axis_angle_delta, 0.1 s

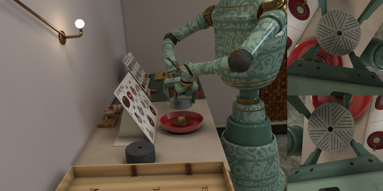R 384 -139 98, 4 37 -93, 99 -12 -1, 95. L 396 -35 103, -4 -37 -93, -99 12 0, 95. Base. Camera 1060 1215 603, -31 -90 -30, -93 36 -10

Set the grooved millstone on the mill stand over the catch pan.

right position: 2.0 5.2 1.0; rotation: 0.83 -0.09 -0.55 3.6; gripper: 9.2
left position: 1.9 2.3 0.8; rotation: -0.78 0.13 -0.62 3.2; gripper: 9.2
base: 0.0 0.0 0.0
